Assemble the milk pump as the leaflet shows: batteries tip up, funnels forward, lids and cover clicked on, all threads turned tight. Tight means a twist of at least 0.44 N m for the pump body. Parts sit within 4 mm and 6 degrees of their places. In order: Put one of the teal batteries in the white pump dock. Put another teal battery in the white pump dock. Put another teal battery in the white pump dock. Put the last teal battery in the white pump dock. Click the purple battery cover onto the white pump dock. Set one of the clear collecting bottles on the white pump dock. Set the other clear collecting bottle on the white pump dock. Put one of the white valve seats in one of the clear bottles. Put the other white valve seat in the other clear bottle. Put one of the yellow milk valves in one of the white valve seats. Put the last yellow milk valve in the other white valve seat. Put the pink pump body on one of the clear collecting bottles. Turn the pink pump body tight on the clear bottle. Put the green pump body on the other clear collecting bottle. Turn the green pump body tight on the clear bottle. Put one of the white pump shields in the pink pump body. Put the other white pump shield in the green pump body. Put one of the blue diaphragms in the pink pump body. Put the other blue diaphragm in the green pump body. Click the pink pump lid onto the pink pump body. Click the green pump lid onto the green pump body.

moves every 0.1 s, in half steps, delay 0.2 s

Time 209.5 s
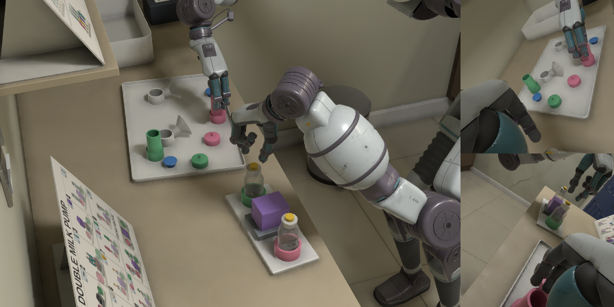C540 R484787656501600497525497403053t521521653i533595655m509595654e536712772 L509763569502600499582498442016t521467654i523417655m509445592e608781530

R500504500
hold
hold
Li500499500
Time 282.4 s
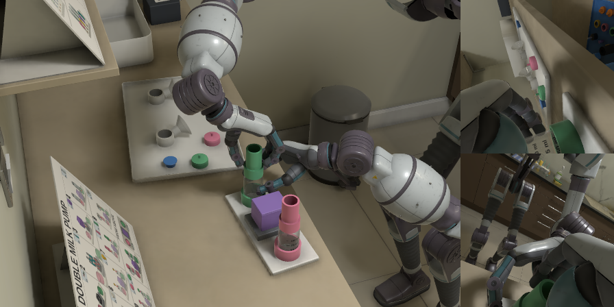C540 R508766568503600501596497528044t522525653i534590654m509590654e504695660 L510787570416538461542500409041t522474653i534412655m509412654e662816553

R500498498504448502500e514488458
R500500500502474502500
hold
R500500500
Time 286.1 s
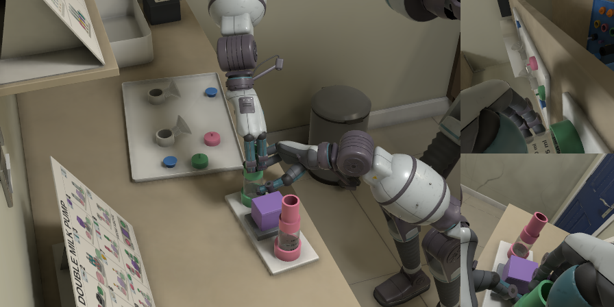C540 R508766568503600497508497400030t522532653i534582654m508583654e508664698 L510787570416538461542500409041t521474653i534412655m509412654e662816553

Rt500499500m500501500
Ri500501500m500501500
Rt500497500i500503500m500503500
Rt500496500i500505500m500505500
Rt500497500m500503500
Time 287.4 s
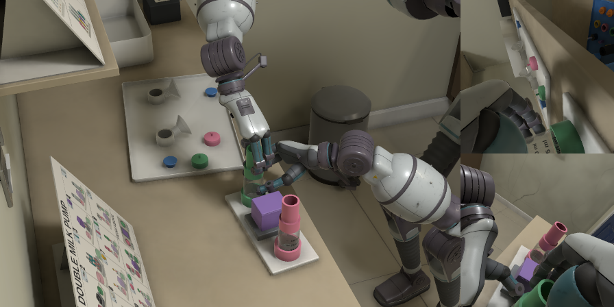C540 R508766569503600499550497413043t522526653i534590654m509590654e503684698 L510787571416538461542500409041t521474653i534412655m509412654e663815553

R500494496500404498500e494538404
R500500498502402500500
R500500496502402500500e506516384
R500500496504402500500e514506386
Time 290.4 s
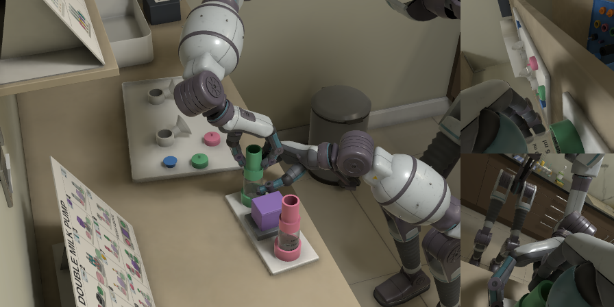C540 R508767568502600503600498492029t522533653i533582654m509583654e502692673 L510787570416538461542501409041t521474653i534412655m509412654e662815552

R500504502498598500500 Le498506502
R500502502498596500500e506454592
R502504502496590500500
R500502500496582502500e522414548
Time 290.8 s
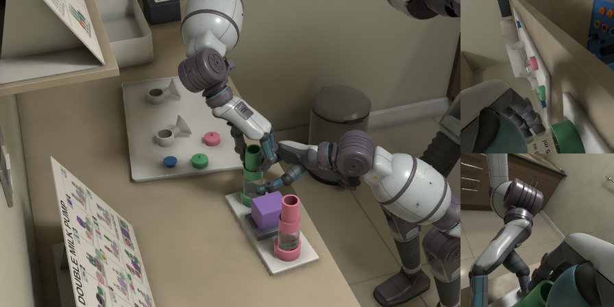C540 R508767568504600501569499428029t522533653i534581654m509582654e503685693 L510787571416538461542501409041t521474653i534412655m509412654e662816552

R500504500498572502500
R502504500498560502500
R502502500498536500500e526420482
hold
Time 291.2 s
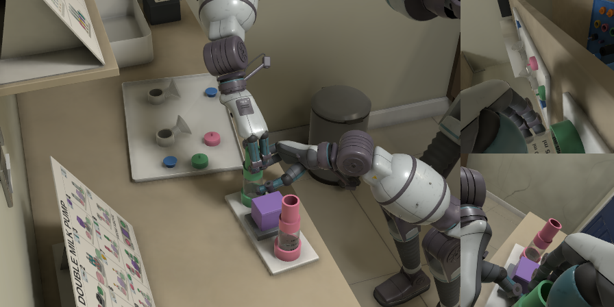C540 R508767568503600498518498402029t522533653i534581654m509583654e508665697 L510787570416538461542500409041t521474653i534412655m509412654e662816552

Rt501510498i499497499m500494498
Rt501509498
R500500500500500500500t501510498
hold
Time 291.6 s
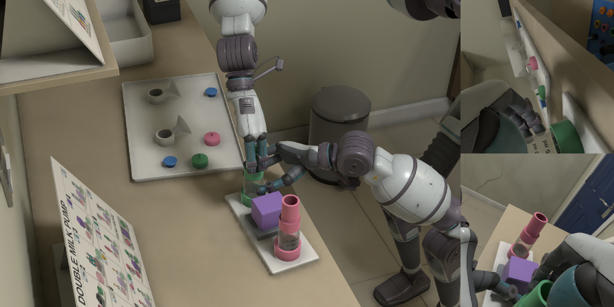C540 R508767568503600497508497400029t522533653i534581654m509583654e510660696 L510787570416538461542500409041t521474653i534412655m509412654e662816552

hold
hold
Rt501509498m500495498
Rt500504500i500499500m500498500
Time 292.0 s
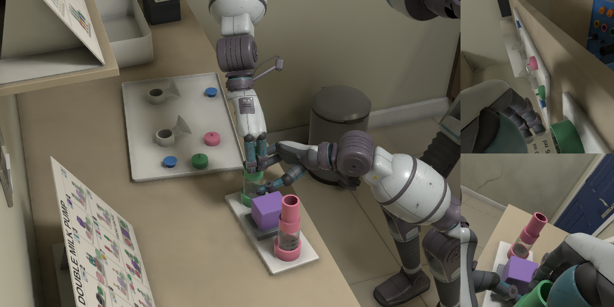C540 R508766568503600497508497400030t521532653i534582654m509583655e510660696 L510787570416538461542500409041t521474653i534412655m509412654e662816552

Rt500499500i500501500m500501500
hold
Rt500499500i500501500m500501500
Ri500501500m500501500
Rt500498500i500503500m500503500
Rt500495500i500506500m500507500
Rt500495500m500505500
Rt500497500i500504500
R500500500500498500500
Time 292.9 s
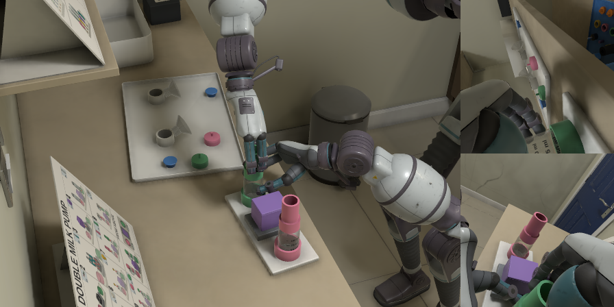C540 R508767568503600497508497400040t521527653i534587654m509589655e510660696 L511787570416538461542500409041t521474653i534412655m509412654e662816552

R500502500500478502500
R498502502500454502500e470596522
R496504504500434498500i500501500
R496500500500422498500e472606480
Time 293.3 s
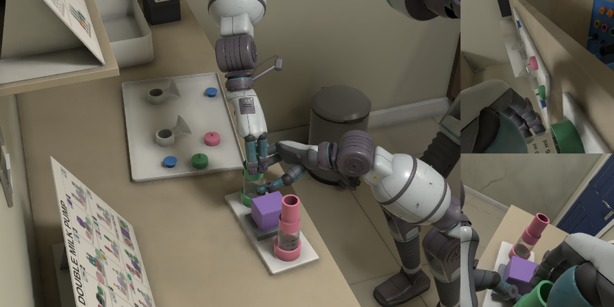C540 R509767568502600498519497402044t521526653i534589654m509590655e506670699 L511787570416538461542501409041t521474653i534412655m509412654e663816552

R498502498500412498500e482580450
R502498496500404498500
R502498496502398498500e494544396
R500504498502394498500e502526382
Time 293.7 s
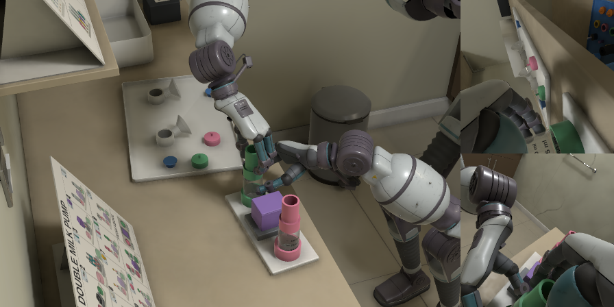C540 R508767569503600499571497430044t521525653i534590654m509590655e502689690 L510787570416538461542500409041t521474653i534412655m509412654e663815552

R500498494502394500500
R500496494502394500500e516508378
R502500496504394500500e522500386
R500498498504394502500e524492398
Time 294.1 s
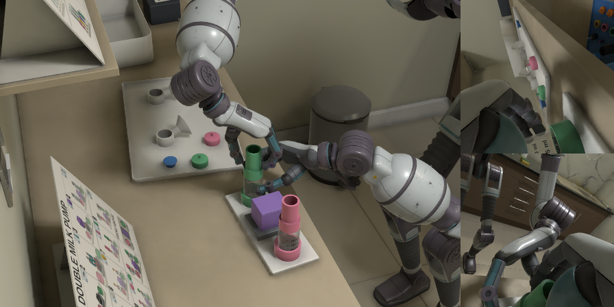C540 R508767569503600501600497500044t521525653i534590654m509590655e503694667 L510787570416538461542500409041t521474653i534412655m509412654e662816553

R500496496502400502500e524486418
R502498498502418502500e522470438
R502496498502442504500e520454456
R502500500504470504500
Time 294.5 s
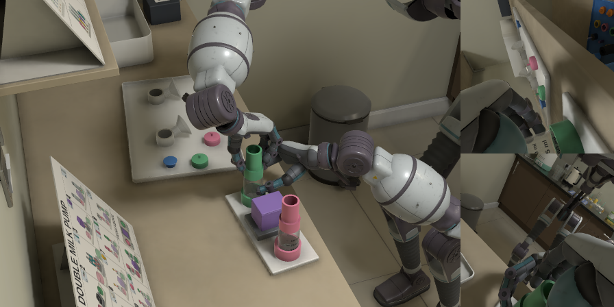C540 R508767568502600502573497569044t521525653i534590654m509590655e507691650 L510787570416538461542500409041t521474653i534412655m509412654e662816552

hold
hold
R498500500500500500500
hold
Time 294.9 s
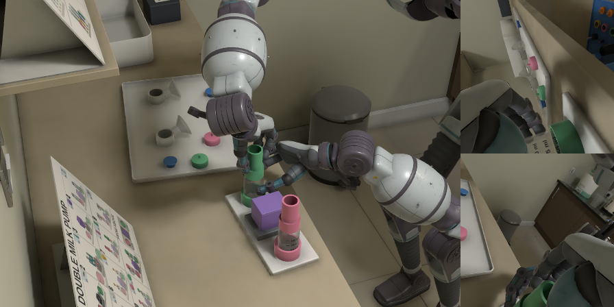C540 R508767568500600504558497581044t521525653i534590654m509590655e509688647 L511787570416538461542500409041t521474653i534412655m509412654e662816552

Rt500503500i500499500m500497500
Rt500506500i500495500m500494500
Rt500509500i500492500m500491500
Rt500511500i500489500m500489500
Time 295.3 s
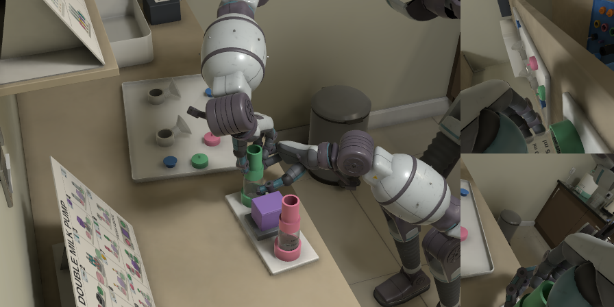C540 R508767568500600504558497582042t521527653i534590654m509588655e509688647 L511787570416538461542500409041t521474653i534412655m509412654e662816552

Rt500499500i500493501m500499500
Rt501512497i499498499m499494497
Rt503529490i498492496m499487493
Rt504537487i498489495m499483493
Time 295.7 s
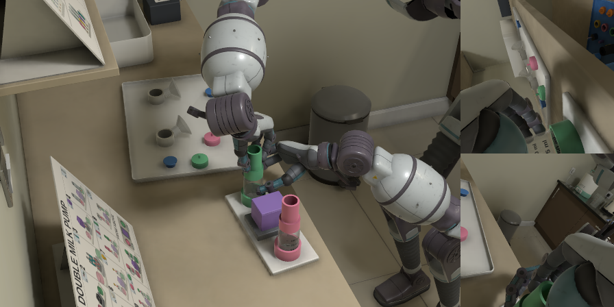C540 R508767568500600504558497582031t521530654i534581655m509583655e509688647 L510787570416538461542500409041t521474653i534412655m509412654e662816552

R500500500500510500500t503529490i499490497m499485494
R500500500500534500500t502529491i499488497m499483494e496498514
R500500502500560500500
R498500502500584500500t502533489i498485496m500481493e482508552
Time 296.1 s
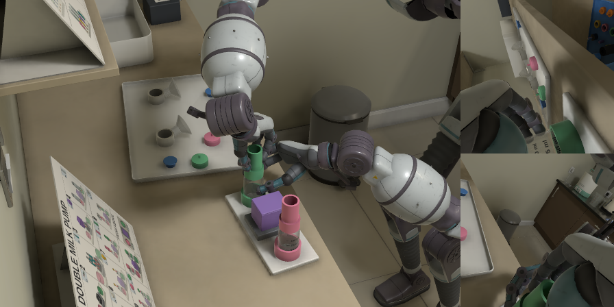C540 R508767568500600504563497578028t522534652i534582654m508583654e509688648 L511787570416538461542500409041t521474653i534412655m509412654e662816552

R498502502500600500500t503538486i497484495m500479492
R498502502498606500500t504541483i497482494m499477490e476502598
R500502504498606500500
R502502502498606500500e484488614
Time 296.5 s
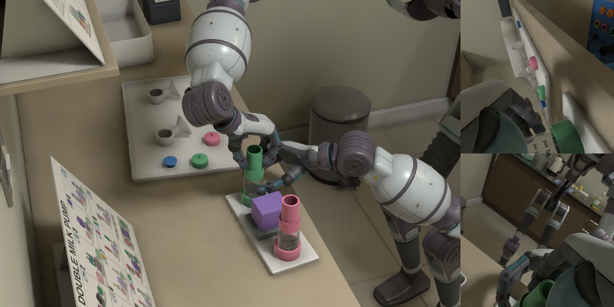C540 R508767568501600504597498525027t522534653i533581654m509583654e504689663 L511787570416538461542501409041t522474653i534412655m509412654e662816552

R502502500498606500500e492476618 Li499517496
R500502500498606500500e498466614
R500504502496604500500e506456600
R502504502496600500500
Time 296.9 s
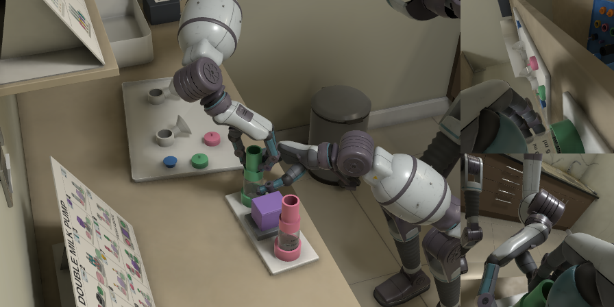C540 R508767568503600502586499449027t522535653i533581654m508583654e503684685 L510787570416538461542501409041t522474653i534412655m509412654e662816552

R500502500496594502500e524412548 L500500500498500500500
R500506500498580502500e528408520 Lt503465489i498516496m498515495
R500504498498566502500t512542483i498486495m499475489 Lt503466490
R498504498498540500500
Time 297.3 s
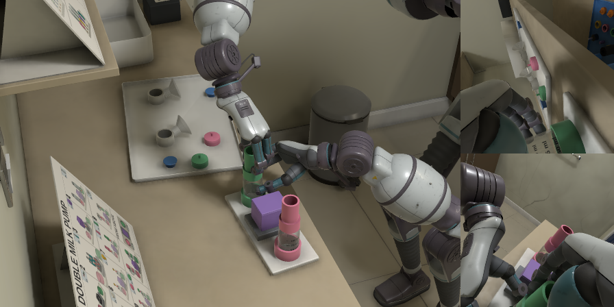C540 R508767569503600499532498405026t513535652i533577653m509585654e507668696 L510787571415538462541501409041t521474653i535413654m509412654e662815551

R496502500500486500500t519541484i498489496m498473489e490530506 L498502498500500500500t504467490i498514497m500514495
hold
Rt520541483
hold
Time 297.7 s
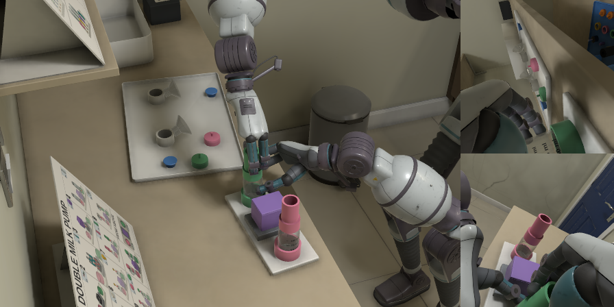C540 R509767568503600498521497402025t512535652i534576653m509585654e507667697 L511787570415538464539501408041t520474653i534413654m509412654e662815549

hold
R500502498502506500500 Lt506465490
R498502500502512500500t518541483e504486496
R498502500500516500500
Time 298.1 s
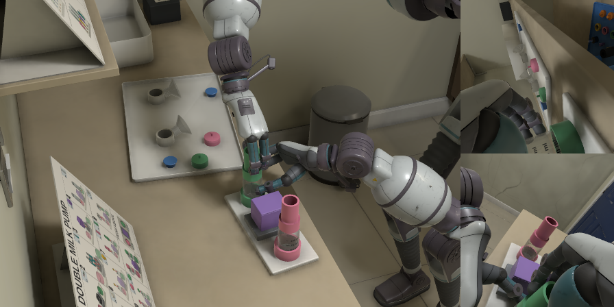C540 R509767568503600498522497403026t513535652i534577653m508585654e507666697 L510787570415538464539501408041t520474653i534413654m509412654e662815549

R500502500500514500500t519541483e506482496
R500502500502510500500
Rt520541483
hold
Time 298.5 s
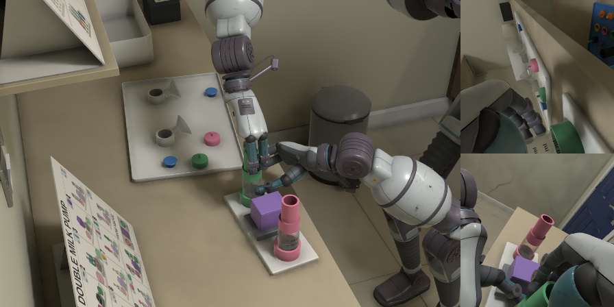C540 R509767568503600498515497401026t513535652i534577653m508585654e508665697 L510787570415538464539501408041t520475653i534413654m509413654e663814549

Rt521541483
hold
Re498508502 L500500500
Rt521542483e492528514
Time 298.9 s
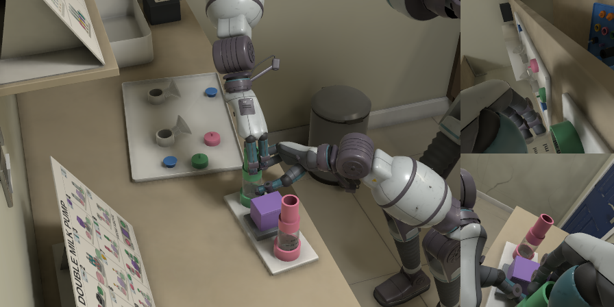C540 R509767568503600498515497401026t514535652i534577653m508585654e508665697 L510787570415538464539501408041t520475653i534413654m509413654e663814549

Re488544520 Lt507464489i498515497
Re488548518
Re490548518
R500502498t520541482i497487496e490552518
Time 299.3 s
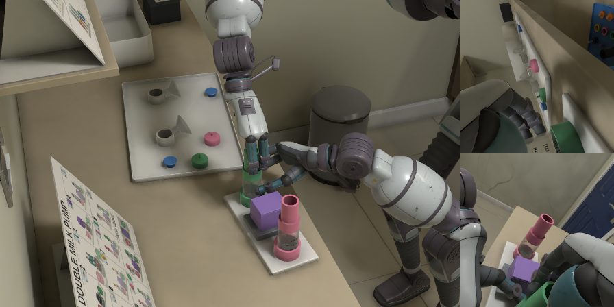C540 R509767568503600498515498401025t517535652i534577653m508585654e505675702 L510787570415538465539501408041t521475653i535413654m509413654e663814549

Re492554518 Le498510516
Re494552516 Le496512516
Re494556514
Rt506540484i498487495m500477491e496554516 Lt507465490i498514497
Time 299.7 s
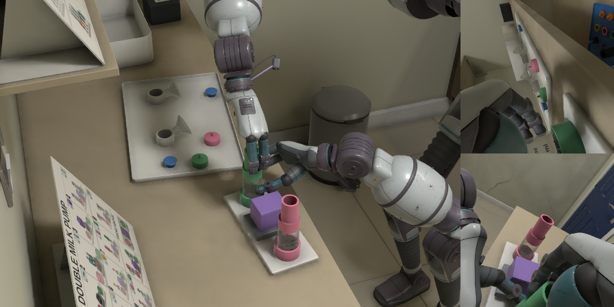C540 R509767568503600498515498401025t520535652i533577653m508584654e503687705 L510787570415538465539501408041t520475653i534414654m509413654e663814549

Re496562510
Re498562510
Re500562510
Rt510538485e500560504 Lt506466490i498514497m499513496
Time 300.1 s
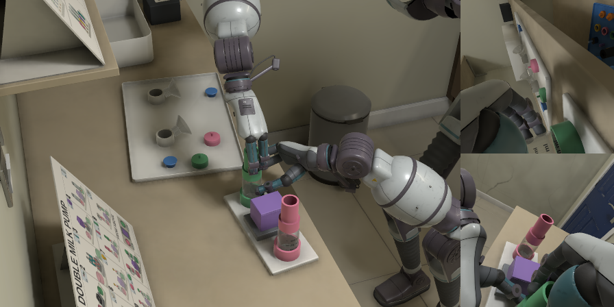C540 R509767568503600498515498401025t517535652i534577653m510585655e503700708 L510787570415538464539501408041t521475653i534413654m509413654e662815549

Re502562504
Re502548500
hold
hold
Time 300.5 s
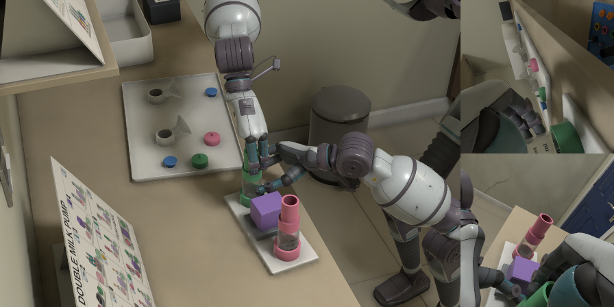C540 R509767568503600498514497401025t517535652i534577653m510585655e503712709 L510787570415538464540501408041t521474653i534413654m509412654e662815550

hold
R500504498500500500500t509531490i498491497m498480493 L498502498502500500500t505472493i498512498m499511497
R502504498500496500500t504512497i499496499m499492498 L498502498502504500500t502489498i499505499m500504499
Rt500499500i500501500m501500500 Lt500501500i500499500m501500500
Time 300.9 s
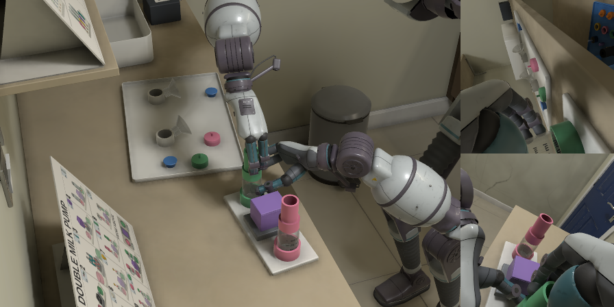C540 R509767568503600498514497401025t517535652i534576653m510585655e503713709 L510787570415538464539501408041t521474653i534413655m509412654e662815549

Rm501501500 Lm500499500
Ri500501500 Lt500501500i500499500
Rt501500500i500501500m500501500 L498500500500500500500i500499500m500499500
Rt501499500i500503500m500502500 Lt501502500i500497500m500497500
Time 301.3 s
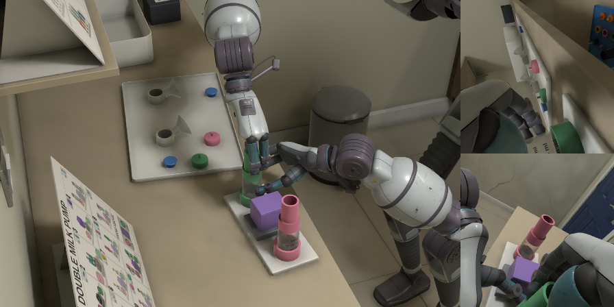C540 R509767568503600498516497401029t516532652i534578653m510587655e503713708 L510787570414538466538502407045t521477653i534411655m509411655e662814548

Rt502493500i500509501m499506500 Lt501505500i500493500m500494500
Rt504489500i500515501m499509499 Lt501508500i500491500m500491500
Rt504489500i500514501m499509499 Lm500492500
Rt503494501i500508501m499504500 L500500500t500503500m500496500
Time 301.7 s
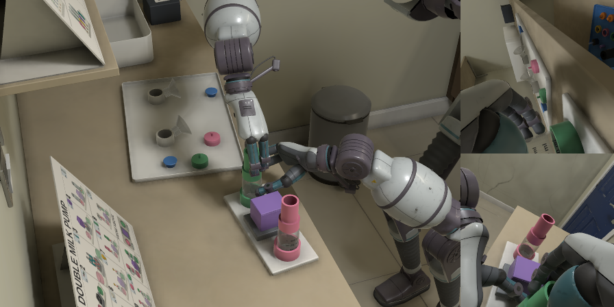C540 R509767568503600498515498401038t517529652i534584654m510591655e503713708 L510787570414539466538502407053t521480653i534406655m509406655e662814548

hold
Rm500498500 Lt500499500
R500496500t500501500 L504498502
R498474502500502500500 L522490510498496500500
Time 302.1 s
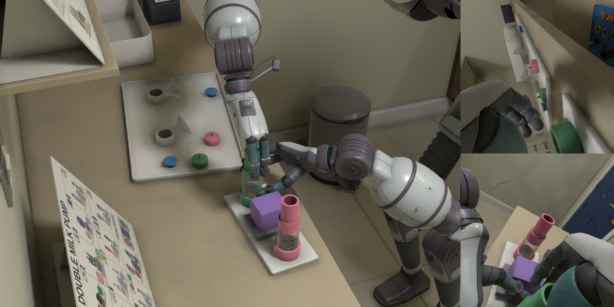C540 R509767568503600498515497401055t521520653i534595655m509596655e503713708 L510787570414538466538502407063t522484653i534401655m509400655e662814548

R496448504500506500500m500499500 L544482518500494498500
R490422512 L570480522514498490500e540508516
R480412522 L586484516530504482500e546500496
R456434542500500502500 L580496502544508474500e540492478
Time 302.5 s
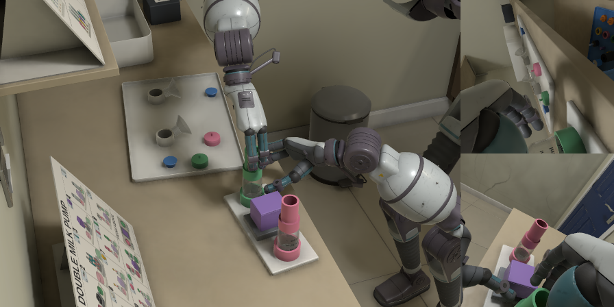C540 R508757569503600498513497401053t521521653i534595655m509595654e503709710 L519784574416542465540504408062t522484653i534401655m509400655e667815551

R436468562 L566510490554508466500e530488468
R422494574500502500500 L552516484556510464500e522484468
R422510578 L544520480556510462500e518486474
R426518578502502500500 L542522478556508462500e514490478
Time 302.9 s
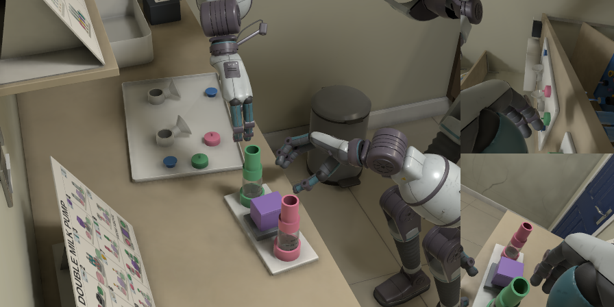C540 R495748581502600497512497401053t521521653i534595655m509595654e505706720 L535786574427568490538528412062t522484653i534401655m509400655e675813545

R426520576 L542524476556508462500e514492484
R426522574500502502500 L540526476552508462500e512494490
R424522574 L534524478548506464500
R424524576 L528522482540504470500
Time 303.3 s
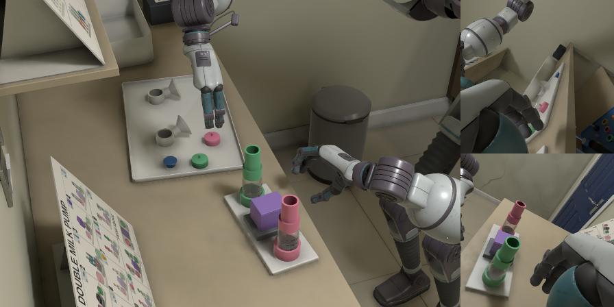C540 R479752598502600497511497401053t521521653i534595655m509595654e509708731 L545791570449582525544550425062t522484653i534401655m509400655e679811542

R426524576500502500500 L520516486530504478500
R426524574e514504530 L510508494518502486500
R426524574502502502500 L504504498
R430524572
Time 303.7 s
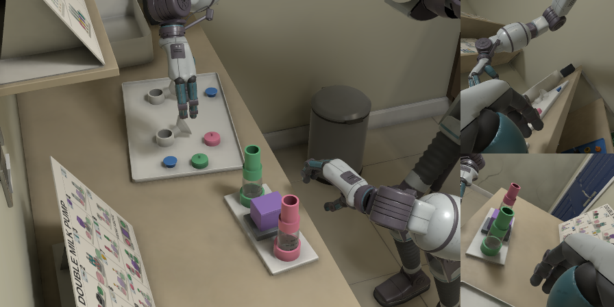C540 R463757615501600497510497401053t521521653i534595655m509595654e513711739 L550794569464582545552558437062t522484653i534401655m509400655e680811542

R436530566500502502500
R454534546
R474534526
R490522510
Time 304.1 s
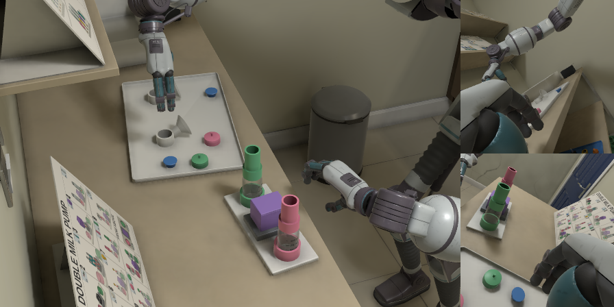C540 R449764628501600497509496400053t521521653i534594655m509595654e515714742 L551794569464582545552558437062t522484653i534401655m509400655e680811541

R498508502
hold
hold
Rt500498500i500502500m500502500
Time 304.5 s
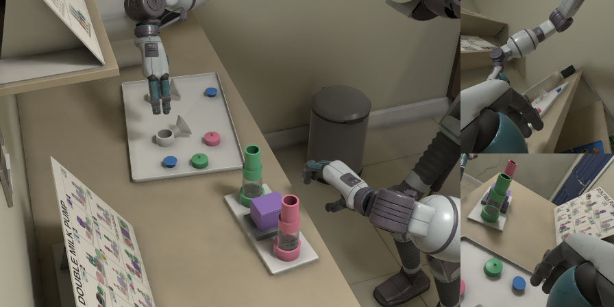C540 R448766630500600497509497400053t521521653i534594655m509595654e515715742 L551794568464582545552558437062t522484653i534401655m509400655e680811541

Rt500495500i500505500m500505500
hold
hold
hold
hold
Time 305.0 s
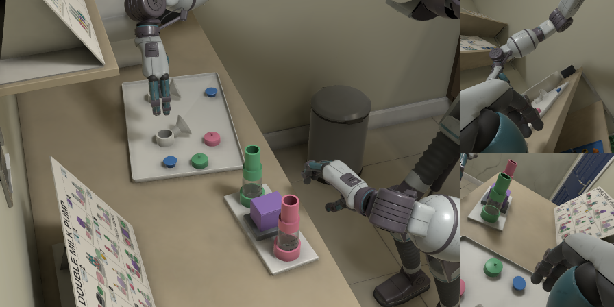C540 R448766630500600497509497400063t521517653i534599655m509600654e515715742 L551794568464582545552558437062t522484653i534401655m509400655e680811541

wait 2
R500518502e498498498
R500540502
R500560504500502500500
R502572504
R502574502
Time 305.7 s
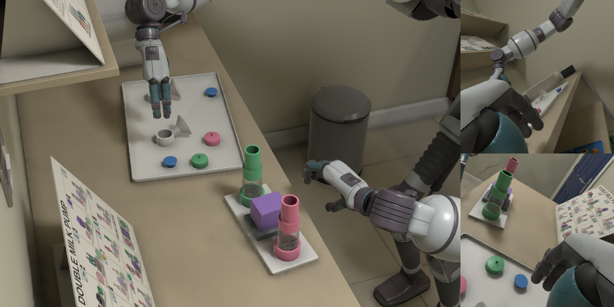C540 R448772630500600497509497400063t521516653i534599655m509600654e515717743 L551794568464582545552558437062t522484653i534401655m509400655e680811542

R500574500e500520496
R500566500
R500552500
R500538502
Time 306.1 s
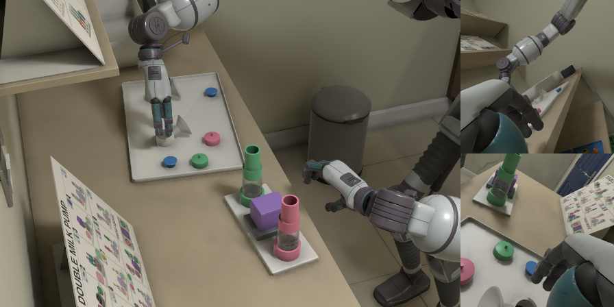C540 R448788630500600497508497400063t521516653i534599655m509600654e515722742 L551795569464582545552558437062t522484653i534401655m509400655e680811541

R500528502 L500500500
R500512500
hold
hold
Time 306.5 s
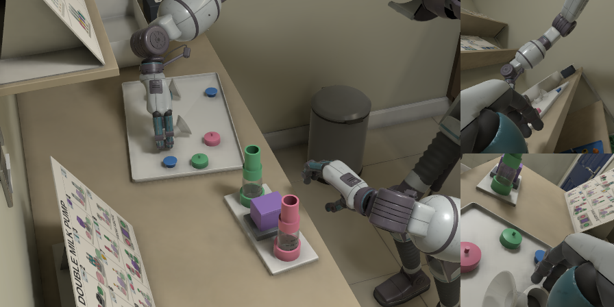C540 R448796630500600497508497400063t521516653i534599655m509600654e515725741 L551794568464582545552558437062t522484653i534401655m509400655e680811541

hold
Rt500505500i500496500m500497500
Rt500509500i500493500m500493500
Rt500511500i500490500m500490500
Rt500510500i500494500m500489500
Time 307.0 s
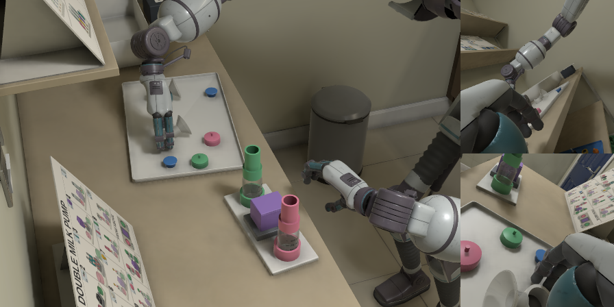C540 R448796630500600497508497400056t521520653i534596655m509597654e515724741 L551794568464582545552558437062t522484653i534401655m509400655e680811541

Rt500503500i500494500m500495500
Rt500499500i500498500m499500500
Rt501507499i499495499m500497499
Rt502518496i499492498m500493497
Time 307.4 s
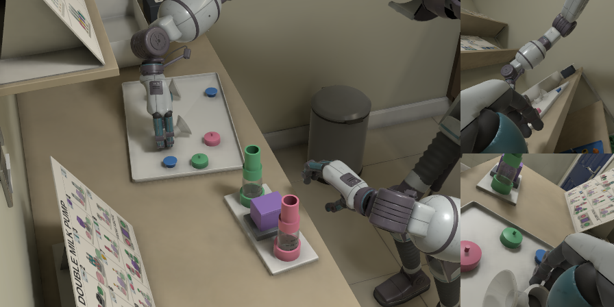C540 R448796630500600497508497400044t521525654i534589655m509589655e515724741 L551794568464582545552558437062t522484653i534401655m509400655e680811541

Rt502524494i499489497m500490496
hold
R500488500t502523494i499487497m499489497
R500464500t502522495
